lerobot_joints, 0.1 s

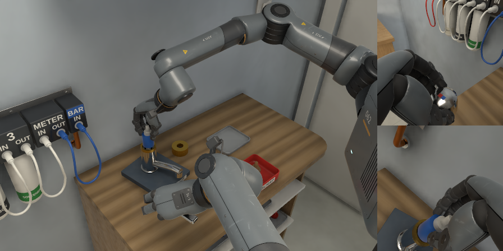R joints 98 54 -94 81 -108 72 -96, 665 -153 167, 0 1 -100, 85 -53 -1, 25, tips 17 27 123, 25 69 125, 6 69 125, -14 62 121. L joints 59 74 -51 123 -132 67 -67, 559 103 191, 30 -50 -81, -85 -53 1, 32, tips 16 -22 123, 26 -71 125, 6 -69 124, -14 -43 57. Torso joints 593. Base. Camera 434 596 796, 12 -78 -61, -99 -16 2
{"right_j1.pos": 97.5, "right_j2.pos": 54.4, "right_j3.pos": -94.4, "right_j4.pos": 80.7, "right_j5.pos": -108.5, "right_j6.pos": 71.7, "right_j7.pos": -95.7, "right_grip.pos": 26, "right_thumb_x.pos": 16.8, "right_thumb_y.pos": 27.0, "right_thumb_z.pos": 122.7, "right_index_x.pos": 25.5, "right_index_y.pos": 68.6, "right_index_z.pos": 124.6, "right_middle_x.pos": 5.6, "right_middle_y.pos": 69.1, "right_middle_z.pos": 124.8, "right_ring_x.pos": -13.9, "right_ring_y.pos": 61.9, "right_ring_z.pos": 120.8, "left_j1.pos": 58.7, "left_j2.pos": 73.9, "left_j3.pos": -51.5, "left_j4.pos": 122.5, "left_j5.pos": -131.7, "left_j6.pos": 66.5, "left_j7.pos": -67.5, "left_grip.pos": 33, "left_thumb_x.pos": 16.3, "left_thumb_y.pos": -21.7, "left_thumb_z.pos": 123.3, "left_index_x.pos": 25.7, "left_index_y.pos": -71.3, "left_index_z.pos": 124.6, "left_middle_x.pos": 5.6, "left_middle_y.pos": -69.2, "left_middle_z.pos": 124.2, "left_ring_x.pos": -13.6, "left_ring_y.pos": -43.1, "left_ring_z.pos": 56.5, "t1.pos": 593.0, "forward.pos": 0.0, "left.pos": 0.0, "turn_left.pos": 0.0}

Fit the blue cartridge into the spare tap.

{"right_j1.pos": 96.6, "right_j2.pos": 53.7, "right_j3.pos": -94.8, "right_j4.pos": 80.5, "right_j5.pos": -109.3, "right_j6.pos": 70.9, "right_j7.pos": -94.8, "right_grip.pos": 11, "right_thumb_x.pos": 23.6, "right_thumb_y.pos": 69.1, "right_thumb_z.pos": 102.1, "right_index_x.pos": 23.5, "right_index_y.pos": 40.3, "right_index_z.pos": 113.5, "right_middle_x.pos": 5.6, "right_middle_y.pos": 52.0, "right_middle_z.pos": 118.2, "right_ring_x.pos": -14.1, "right_ring_y.pos": 61.8, "right_ring_z.pos": 120.8, "left_j1.pos": 58.7, "left_j2.pos": 73.9, "left_j3.pos": -51.4, "left_j4.pos": 122.5, "left_j5.pos": -131.6, "left_j6.pos": 66.5, "left_j7.pos": -67.5, "left_grip.pos": 18, "left_thumb_x.pos": 23.4, "left_thumb_y.pos": -65.8, "left_thumb_z.pos": 104.2, "left_index_x.pos": 23.8, "left_index_y.pos": -44.7, "left_index_z.pos": 114.7, "left_middle_x.pos": 5.6, "left_middle_y.pos": -47.3, "left_middle_z.pos": 113.4, "left_ring_x.pos": -13.5, "left_ring_y.pos": -43.2, "left_ring_z.pos": 56.5, "t1.pos": 593.0, "forward.pos": 0.0, "left.pos": 0.0, "turn_left.pos": 0.0}
